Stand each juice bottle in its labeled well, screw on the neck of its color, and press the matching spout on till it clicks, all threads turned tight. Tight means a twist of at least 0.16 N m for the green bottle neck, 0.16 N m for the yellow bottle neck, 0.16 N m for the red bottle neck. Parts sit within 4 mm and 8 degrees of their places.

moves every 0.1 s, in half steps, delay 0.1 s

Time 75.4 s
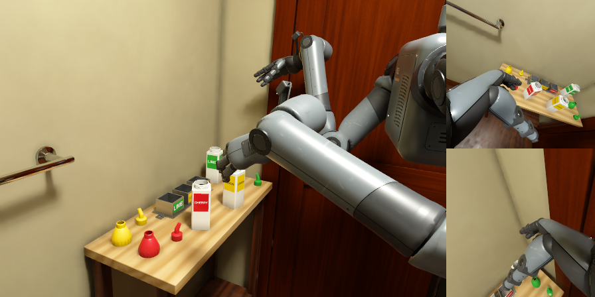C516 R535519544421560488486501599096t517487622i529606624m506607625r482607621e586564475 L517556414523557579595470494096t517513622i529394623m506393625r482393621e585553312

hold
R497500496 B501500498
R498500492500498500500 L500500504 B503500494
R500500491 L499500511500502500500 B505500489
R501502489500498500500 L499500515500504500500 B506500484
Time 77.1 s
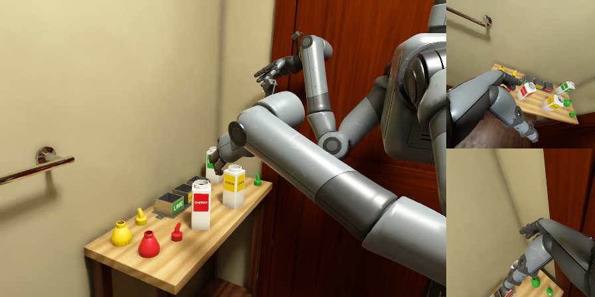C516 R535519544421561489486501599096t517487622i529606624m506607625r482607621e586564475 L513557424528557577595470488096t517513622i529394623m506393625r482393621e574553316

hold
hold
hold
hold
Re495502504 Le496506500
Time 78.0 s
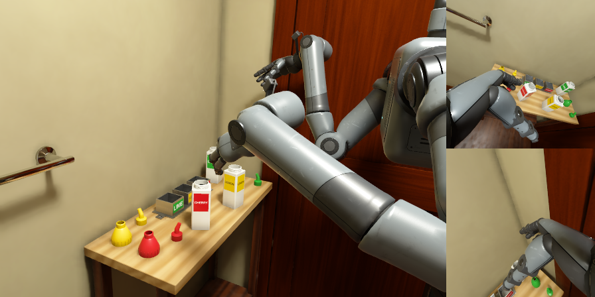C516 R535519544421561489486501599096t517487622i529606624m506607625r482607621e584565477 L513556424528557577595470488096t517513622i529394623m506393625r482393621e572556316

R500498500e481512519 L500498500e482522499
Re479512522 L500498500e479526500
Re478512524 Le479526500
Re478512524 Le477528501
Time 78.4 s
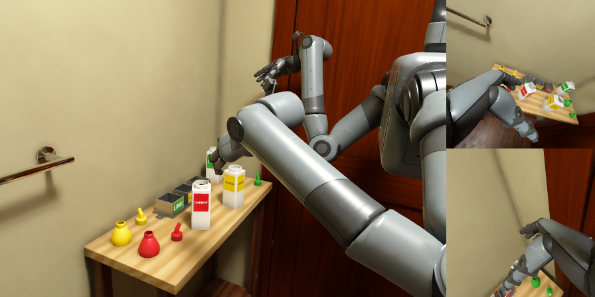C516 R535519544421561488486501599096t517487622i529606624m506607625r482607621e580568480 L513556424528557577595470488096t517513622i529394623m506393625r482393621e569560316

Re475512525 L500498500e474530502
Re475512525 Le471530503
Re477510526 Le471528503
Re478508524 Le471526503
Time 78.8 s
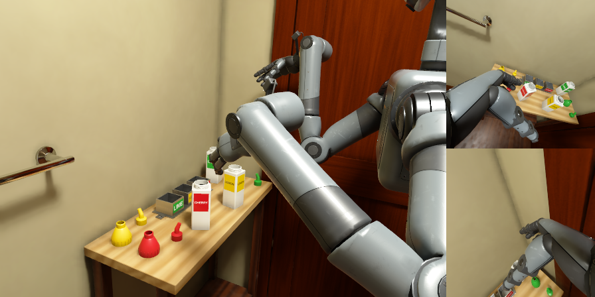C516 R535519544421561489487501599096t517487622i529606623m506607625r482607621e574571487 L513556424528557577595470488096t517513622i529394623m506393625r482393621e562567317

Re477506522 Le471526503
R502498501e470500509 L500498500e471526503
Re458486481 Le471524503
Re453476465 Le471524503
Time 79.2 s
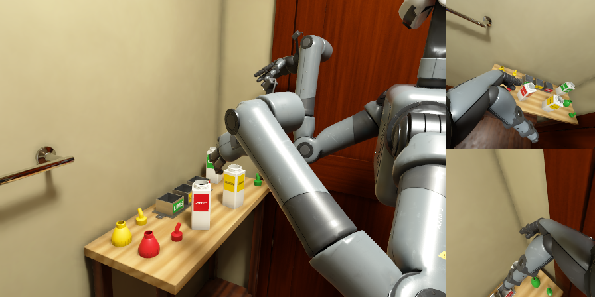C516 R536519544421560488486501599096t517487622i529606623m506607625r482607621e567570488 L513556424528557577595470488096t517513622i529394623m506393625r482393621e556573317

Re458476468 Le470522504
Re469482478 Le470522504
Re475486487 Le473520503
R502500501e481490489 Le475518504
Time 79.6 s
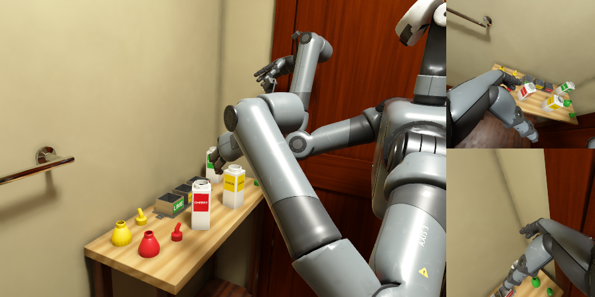C516 R535519543421560488486501599096t517487622i529606623m506607625r482607621e561567484 L513556423528557577595470488096t517513622i529394623m506393625r482393621e551577318

Re483492493 Le475518504
Re488494493 Le480514503
Re491496495 Le486510501
Re493498496 Le490508501
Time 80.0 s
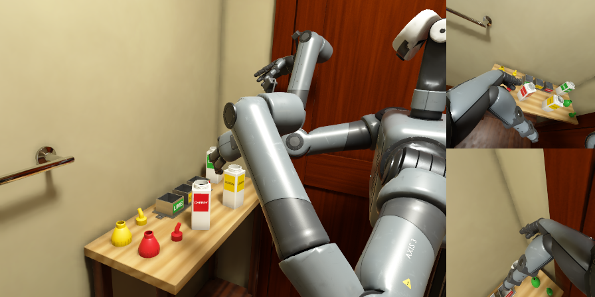C516 R535519543421560488486501599096t517487622i529606623m506607625r482607621e557565482 L513556424528557577595470488096t517513622i529394623m506393625r482393621e546580319

R502502501e495500497 L502502501e493508501
Re496500498 Le493506501
hold
hold
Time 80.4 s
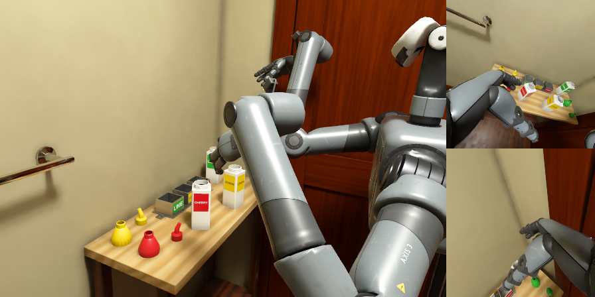C516 R535519544421560488486501599096t517487622i529606623m506607625r482607621e556564482 L513556424528557577595470488096t517513622i529394623m506393625r482393621e544581320

hold
hold
R498500499 L501500498 B500500499
R496500495 L500500496 B500500496
R492500493500498500500 L499502493500498500500 B500500492
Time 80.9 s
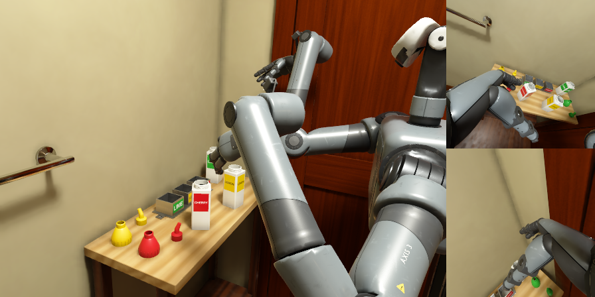C516 R535519543421560488486501599096t517487622i529606623m506607625r482607621e556564481 L513556424528557577595470488096t517513622i529394623m506393625r482393621e544581320

R490502492 L500502491 B500500487
R489502492500498500500 L501500489500498500500 B500500483
R485500490500496500500 L500500487500496500500 B500500480
R478500486500494500500 L499500481500494500500 B500500479
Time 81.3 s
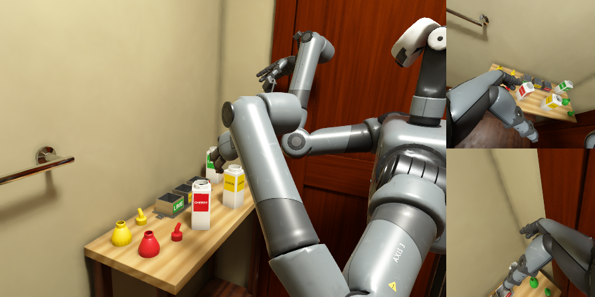C516 R538519545421561490489501599096t517487622i529606623m506607625r482607621e558565482 L513556426530557577594470486096t517513622i529394623m506393625r482393621e542582322

R472500480500494500500 L497500476500494500500 B500500480
R469500478500494500500 L499500472500494500500 B500500481
R469500478500492500500 L500500470500494500500 B500500483
R472500480500492500500 L498500474500494500500 B500500487
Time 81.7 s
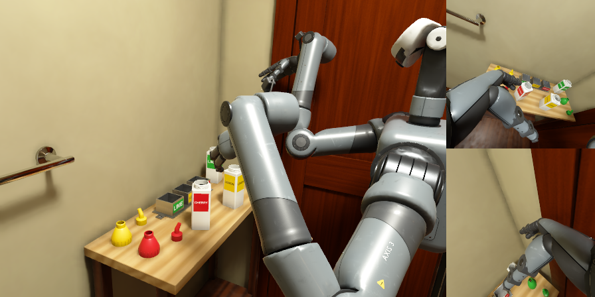C516 R540519546421561491490501599096t517487622i529606623m506607625r482607621e562565483 L514556427531557576594470485096t517513622i529394623m506393625r482393621e540584325

R474500481500494500500 L499500477500494500500 B500500491
R477500483500496500500 L500500479500494500500 B500500495
R483500486500496500500 L498502483
R485500490 L498500487500496500500
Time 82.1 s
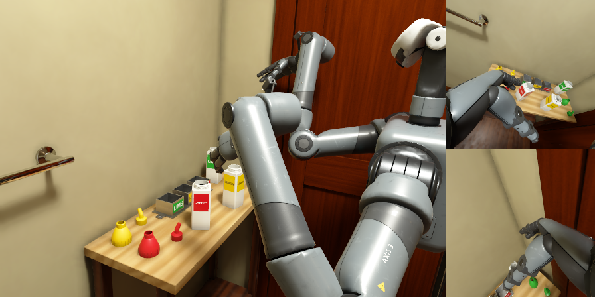C516 R537519545421561490488502599096t517487622i529606623m506607625r482607621e564566482 L513556425529557577594470486096t517513622i529394623m506393625r482393621e541586326

R489500494500498500500 L500500491
R495500497
hold
L501500498
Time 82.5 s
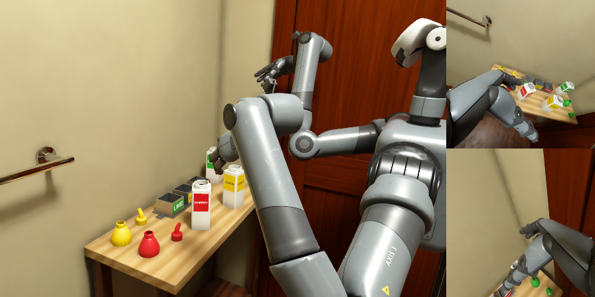C516 R535519544421561489487502599096t517487622i529606623m506607625r482607621e564566481 L513556424528557577595470488096t517513622i529394623m506393625r482393621e543587325

R500500500
L500500500
R502500501
R502500501
R496500498 B500500499
L501500503 B500500496
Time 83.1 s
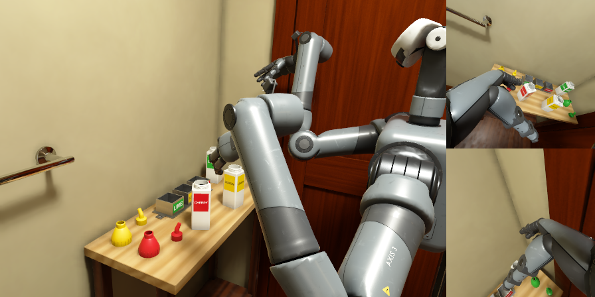C516 R535519544421561489487502599096t517487622i529606623m506607625r482607621e564566481 L513557424528557577595470488096t517513622i529394623m506393625r482393621e543587325

L502500505500502500500 B500500494
L501500507 B500500494
R500500500 L501500503
R496500498500498500500 L500500496
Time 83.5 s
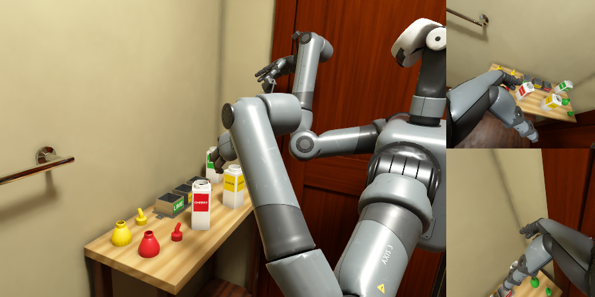C516 R536519544421561489488501599096t517487622i529606623m506607625r482607621e565566481 L513557426530557577594470486096t517513622i529394623m506393625r482393621e541587326

R494500494 L499500493500498500500
R494500494500498500500 L499500493
hold
R498500499
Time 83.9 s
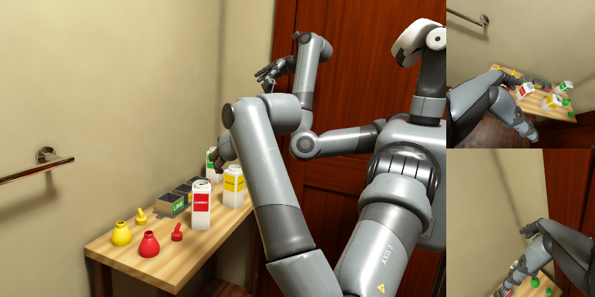C516 R535519544421561489487501599096t517487622i529606623m506607625r482607621e565566481 L513557425529557577594470486096t517513622i529394623m506393625r482393621e542587326

hold
hold
hold
hold
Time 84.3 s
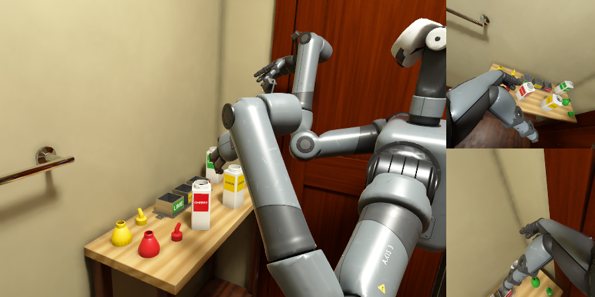C516 R535519543421561488487502599096t517487622i529606623m506607625r482607621e565566480 L513557425529557577594470486096t517513622i529394623m506393625r482393621e542587326

R500500500 B500500499
L501500503 B500500498
hold
hold
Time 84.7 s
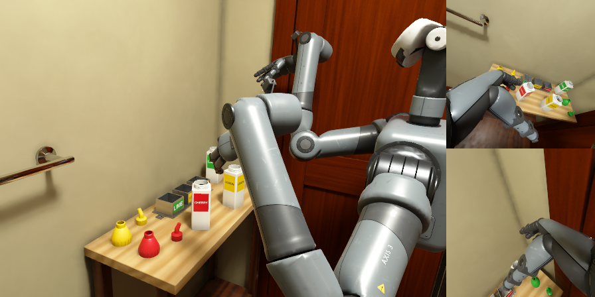C516 R535519543421561489487502599096t517487622i529606623m506607625r482607621e565566481 L513557425529557577594470486096t517513622i529394623m506393625r482393621e542587326

hold
R498500499
L499500497
hold
hold
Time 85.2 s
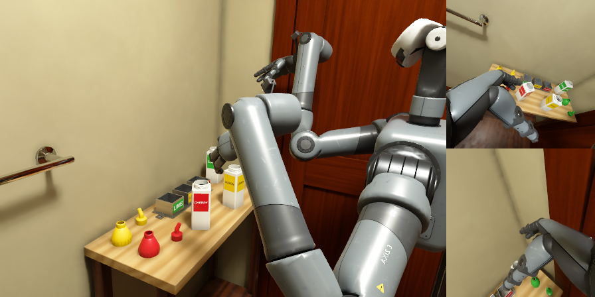C516 R535519544421561489487502599096t517487622i529606623m506607625r482607621e565566481 L513557425529557577594470486096t517513622i529394623m506393625r482393621e542587326

hold
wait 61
Re506512522
Re512524541
Re515526544
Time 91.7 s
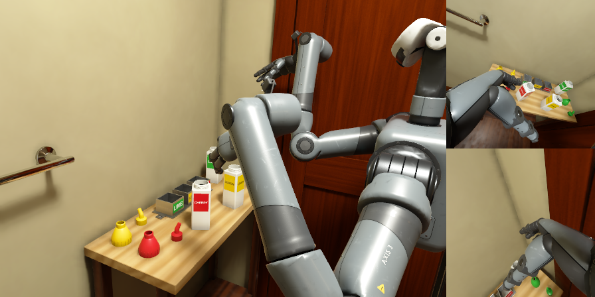C516 R535519543421561489487502599096t517487622i529606623m506607625r482607621e566567482 L513557425529557577594470486096t517513622i529394623m506393625r482393621e542587326

hold
hold
hold
hold
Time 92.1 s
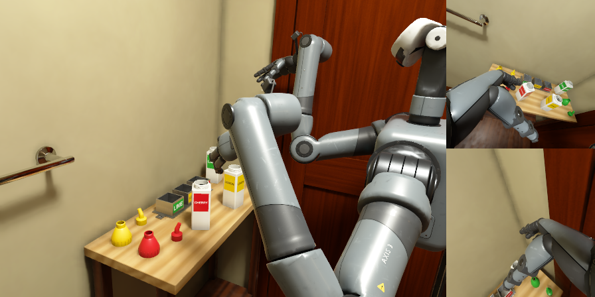C516 R535519544421561489487502599096t517487622i529606623m506607625r482607621e568570488 L513557425529557577594470486096t517513622i529394623m506393625r482393621e542587326

B507500500
B520500500
B531500500
B531500500
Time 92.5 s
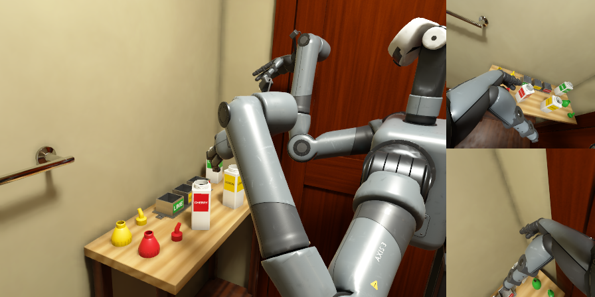C516 R532518546421560489487501599096t517487622i529606623m506607625r482607621e564570490 L510556427529557577595471486096t517513622i529394624m506393625r482393621e539587328

B521500500
hold
hold
hold
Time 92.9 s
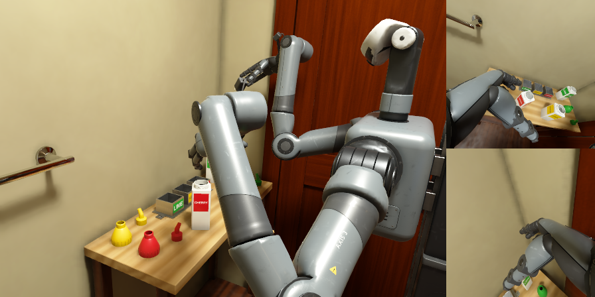C516 R522520551422561488487502599096t517487622i529606623m506607625r482607621e556570495 L501557433530557577594469486096t517513622i529394623m506393625r482393621e531587333

hold
hold
hold
R500500500
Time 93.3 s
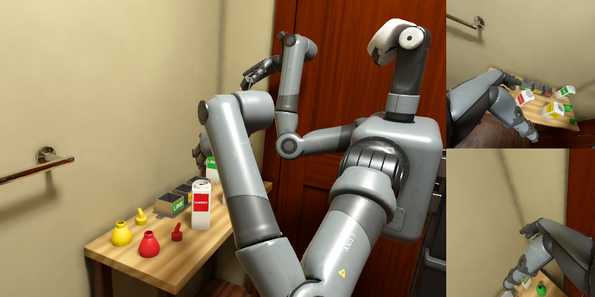C516 R524519551422561489487502599096t517487622i529606623m506607625r482607621e557570494 L502557432529557577594470486096t517513622i529394623m506393625r482393621e531587333

hold
hold
hold
L484516521495496504500t500495501i499505501m500506500r501506500
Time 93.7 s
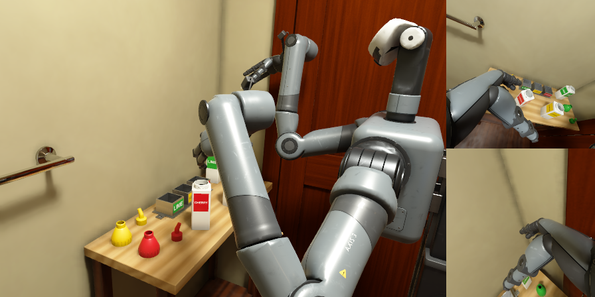C516 R525519550421561489487501599096t517487622i529606623m506607625r482607621e557570494 L503557432529557577594470486096t517513622i529394623m506393625r482393621e531587333

L471530541492492511500t500489502i499511501m500511500r501511500
L463538555489490517500t500489501i499511501m500512500r501512500
L457546563487488520500m500511500r501511500
L456556565486488522500t500496500i500505500m500505500r500505500e456462517
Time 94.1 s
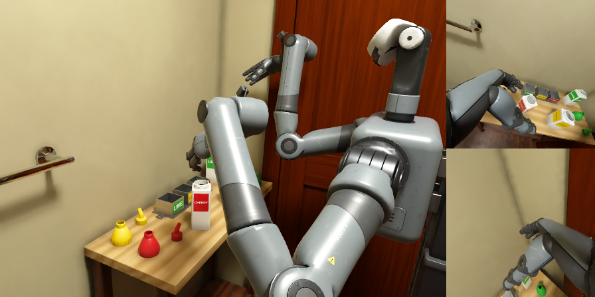C516 R524519550421561489487501599096t517487622i529606623m506607625r482607621e557570494 L496564441520564574597478493080t517502624i528405625m506405625r483405621e527583333

L459564562486488522500t500499500i500500499m500501500r500503500e457472529
L469566552487488520500t500489501i500505500m500502500e464484528
L481564540488488518500t500497500i500502500e473498529
L491556529491492513500t500493501i500505501m500503500e483506523
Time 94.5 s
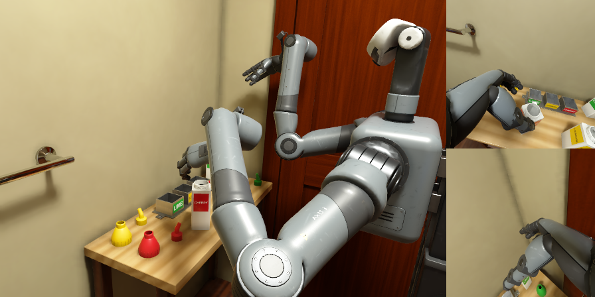C516 R524519550421561489487502599096t517487622i529606623m506607625r482607621e557570494 L488578453503573568600493503069t517495624i528409625m506409625r483409621e518577338

L498544520495494509500t500502499i500500501m500501500
L501526510497496505500i500499500
Lm500499500
Lt500502500
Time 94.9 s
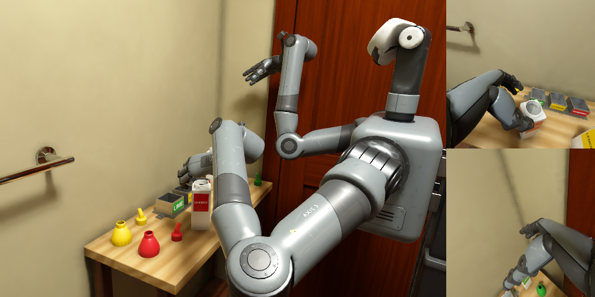C516 R524519550421561489487501599096t517487622i529606623m506607625r482607621e557570494 L487586457496576565600499507068t517495623i527410625m506411625r483409621e516578342

hold
L499502502
L498522512
L497544526499500502500
L499558536
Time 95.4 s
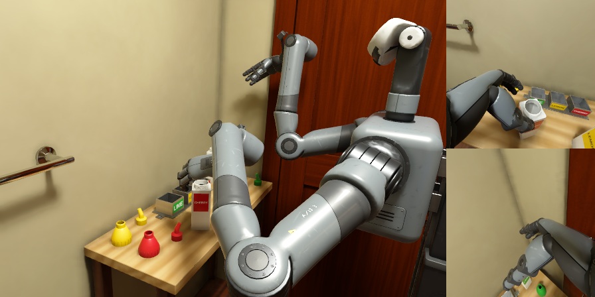C516 R524519550421561489487501599096t517487622i529606623m506607625r482607621e557570494 L486589458496576565600499507070t517497624i528410625m506410625r483409621e516579343

L498558538
L499552531
L500540525
L500522513
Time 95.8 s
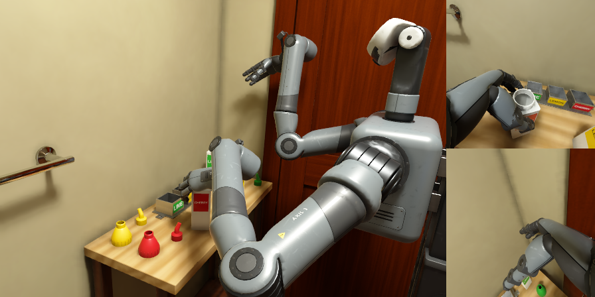C516 R524519550421561489487502599096t517487622i529606623m506607625r482607621e557570494 L486602466495576565600500507070t517497624i528410625m506410625r483409621e515586349

hold
hold
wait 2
L501500498t500497500i500502500m500503500r500503500
L501500498501500498500t500491500i499508500m500508500r501508500
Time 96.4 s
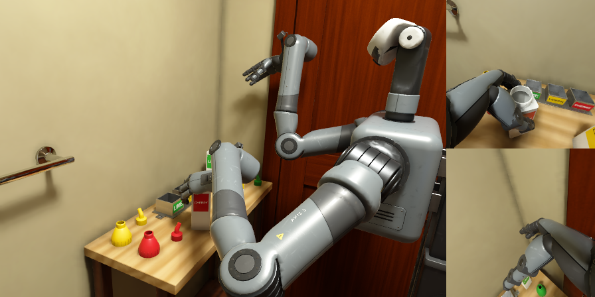C516 R524519550421561489487502599096t517487622i529606623m506607625r482607621e557570494 L486602467495576565600500507070t517497624i528410625m506410625r484410621e515586350

Lt500495500i499510500m500505500r500505500
Lt500496500i500504500m500505500r500505500
L500498500t500496500i500503500m500504500r500504500
L500494500m500501500r501507500e501506503
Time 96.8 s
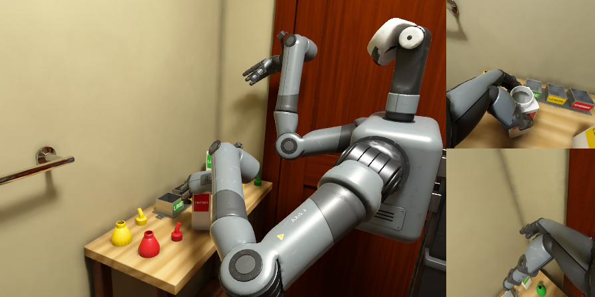C516 R524519550421561489487502599096t517487622i529606623m506607625r482607621e557570494 L486602466496575566600499507057t517491624i527418625m506417625r484417621e515586349

L499472506500504500500t501486499i499508499m500503499
L498448517500508500500t501476497i499513498m500505499r500503500
L493440546500514500500t501473496i499514498m500506499r500503499
L488446576500520500500i499515498m500507499
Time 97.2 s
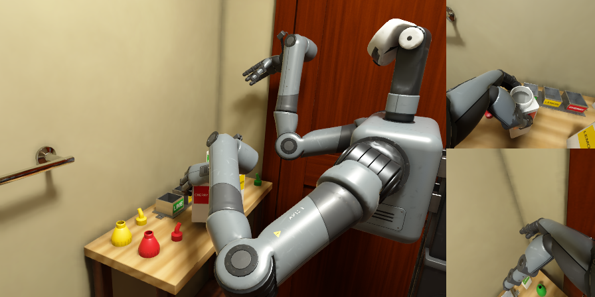C516 R524519550421561489487501599096t517487622i529606623m506607625r482607621e557570494 L485593471500575566600499501053t516488624i527419625m506419624r484419621e511585355

L487458595500522500500t502477496i499514498
L486468602500522500500t502480497i499512498m500506499r500503500e466498591
L485476603502522501500t502482498i499511499m500505500e474498593
L486480602502522501500t502484498i499509499e480492591
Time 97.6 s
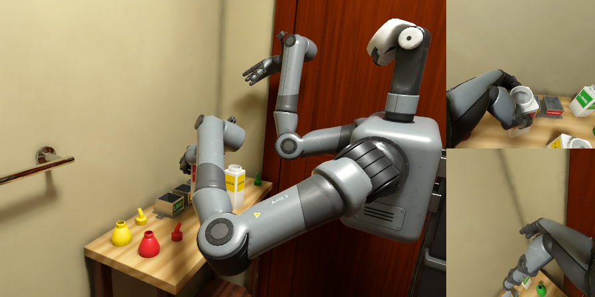C516 R524519550421561489487502599096t517487622i529606623m506607625r482607621e557570494 L483586490510576565599499487053t516489624i527420624m506419624r484419621e505583370

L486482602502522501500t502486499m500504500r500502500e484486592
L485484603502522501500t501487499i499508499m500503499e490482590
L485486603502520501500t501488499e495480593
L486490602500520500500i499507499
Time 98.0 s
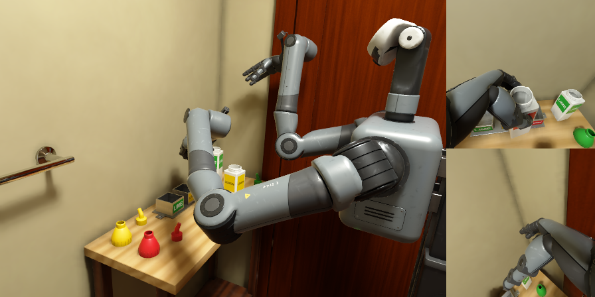C516 R524519550421561489487501599096t517487622i529606623m506607625r482607621e557570494 L480582515522575562595499469053t517489624i527419624m506419624r484419621e501579395

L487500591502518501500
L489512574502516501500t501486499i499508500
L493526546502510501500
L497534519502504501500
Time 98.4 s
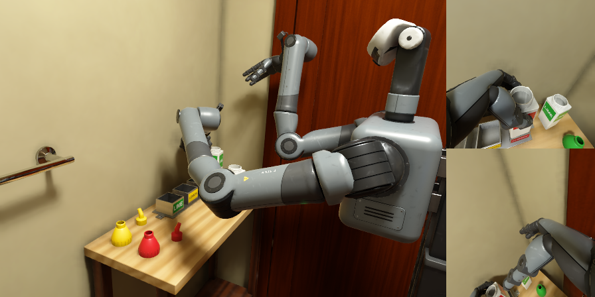C516 R524519550421561489487502599096t517487622i529606623m506607625r482607621e557570494 L479583531529576559591498458054t517489624i527419625m506419624r484419621e502576407

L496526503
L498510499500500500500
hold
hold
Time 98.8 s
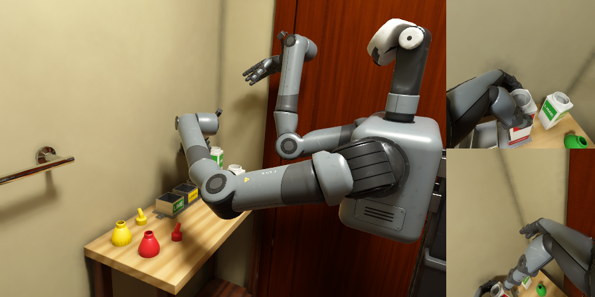C516 R524519550421561489487501599096t517487622i529606623m506607625r482607621e557570494 L478587532529575559590499457053t517489624i527419625m506419624r484419621e503577409

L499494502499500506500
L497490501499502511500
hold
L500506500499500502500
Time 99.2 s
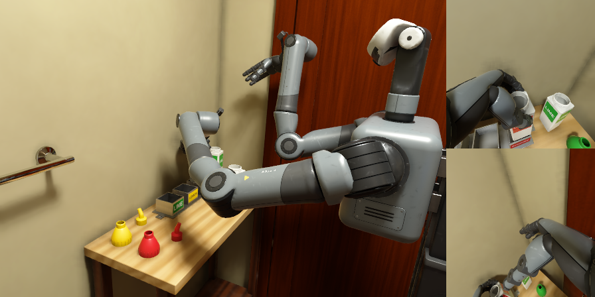C516 R524519550421561489487502599096t517487622i529606623m506607625r482607621e557570494 L478586532526577558590503456053t517489624i527419625m506419624r484419621e503576409

L500522500t500488499m500505500
L500538500t499508501i501494500m500499501r500499500
L500542500r500499500e509524496
L500528500
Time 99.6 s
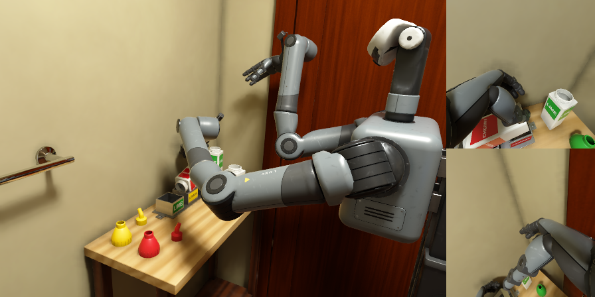C516 R524519550421561489487502599096t517487622i529606623m506607625r482607621e557570494 L478592532526577558590503456041t517480624i526424625m506421625r484420621e504577408

Lt500504500
hold
hold
hold
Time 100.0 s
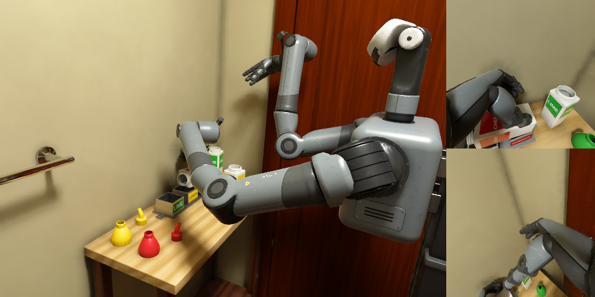C516 R524519550421561489487502599096t517487622i529606623m506607625r482607621e557570494 L478594532526577558590503456049t517486624i527421625m506420625r484420621e504580408

hold
hold
hold
hold
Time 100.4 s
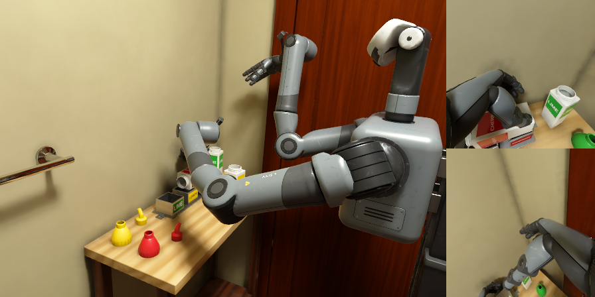C516 R524519550421561489487502599096t517487622i529606623m506607625r482607621e557570494 L478594532526577558590503456050t517486624i527421625m506420625r484420621e504580408

hold
hold
hold
R500506479506496494500t500502501i500498501m500497500r500497500 L519504490508502493500
R498512458510494485500t500508502i499492501m500492500r501492500e495502468 L539510478516504488500
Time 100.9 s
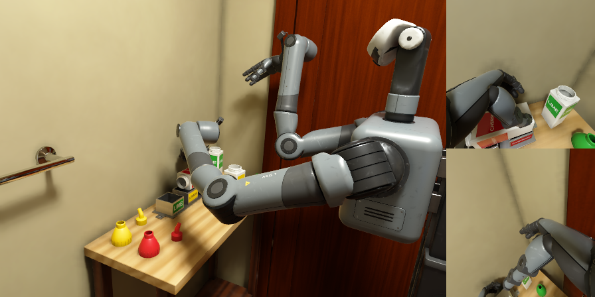C516 R524519550422561489487501599096t517487622i529606624m506607625r482607621e557570494 L478594532527577558590503456050t517486624i527420625m506420625r484420621e504580408

R495514447512492482500t500511501i499489501m500488500r501488500e492498448 L551510464523504483500
R494506460509494487500t500510501i499488500m500488500r501489500e495496463 L552506460527504480500
R497502485t500505500i500496500m500495500r500495500 L533504473518502487500
Rt500505500i500496500m500495500r500495500
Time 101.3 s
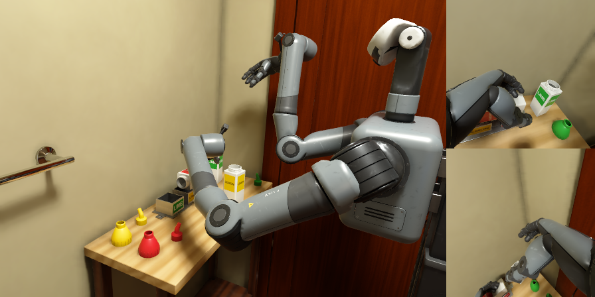C516 R523521541429570490482495598077t517499624i528592625m506594625r483594621e556570487 L489596525537562569589499454050t517486624i527420625m506420625r484419621e507590397

R501502507m500499500
Rt500515501i499491501m500496500
Rt500502500i500499500m500499500
Rt500511500i500494500m500495500
